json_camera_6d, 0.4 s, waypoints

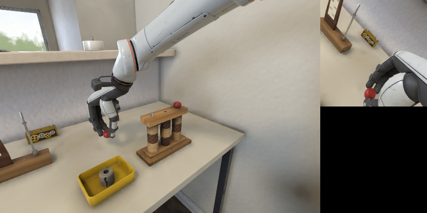R -190 88 545, 2 93 37, -84 -19 50, 20, tips 21 43 176, 34 85 178, 9 84 177, -14 58 81, -31 58 74. Base. Camera 360, -1 -93 -36
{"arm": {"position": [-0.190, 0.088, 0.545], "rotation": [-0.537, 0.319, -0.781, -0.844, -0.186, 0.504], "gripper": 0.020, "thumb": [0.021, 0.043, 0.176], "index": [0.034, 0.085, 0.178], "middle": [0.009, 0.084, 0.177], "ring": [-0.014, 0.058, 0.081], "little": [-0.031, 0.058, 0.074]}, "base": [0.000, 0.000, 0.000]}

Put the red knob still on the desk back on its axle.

{"arm": {"position": [-0.169, 0.051, 0.528], "rotation": [-0.196, 0.355, -0.914, -0.981, -0.066, 0.185], "gripper": 0.005, "thumb": [0.022, 0.058, 0.172], "index": [0.032, 0.077, 0.175], "middle": [0.009, 0.076, 0.174], "ring": [-0.015, 0.060, 0.080], "little": [-0.030, 0.059, 0.073]}, "base": [0.000, 0.000, 0.000]}
